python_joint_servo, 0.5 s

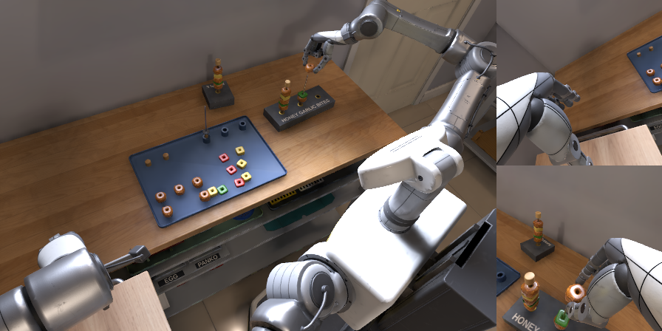R joints 56 101 -44 103 -74 55 -149, 564 -377 209, 3 34 -94, 100 -6 1, 16, tips 15 28 134, 17 74 135, 7 48 72, -11 44 64. L joints 124 128 -86 108 -75 90 -172, 359 504 324, 0 0 -100, -100 0 0, 104, tips 9 10 133, 25 -112 135, 6 -113 135, -11 -113 131. Torso joints 555. Camera 33 485 967, 39 -45 -80, -69 -72 6
right.servo_j([0.980, 1.759, -0.773, 1.797, -1.296, 0.961, -2.606])
right.gripper.move(0.016)
right.move_thumb(0.015, 0.028, 0.134)
right.move_index(0.017, 0.074, 0.135)
right.move_middle(0.007, 0.048, 0.072)
right.move_ring(-0.011, 0.044, 0.064)
left.servo_j([2.157, 2.240, -1.498, 1.891, -1.306, 1.570, -3.007])
left.gripper.move(0.104)
left.move_thumb(0.009, 0.010, 0.133)
left.move_index(0.025, -0.112, 0.135)
left.move_middle(0.006, -0.113, 0.135)
left.move_ring(-0.011, -0.113, 0.131)
torso.move(0.555)

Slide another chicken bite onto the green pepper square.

right.servo_j([0.937, 1.754, -0.790, 1.835, -1.334, 0.897, -2.578])
right.gripper.move(0.001)
right.move_thumb(0.015, 0.033, 0.133)
right.move_index(0.017, 0.069, 0.134)
right.move_middle(0.007, 0.048, 0.071)
right.move_ring(-0.011, 0.045, 0.064)
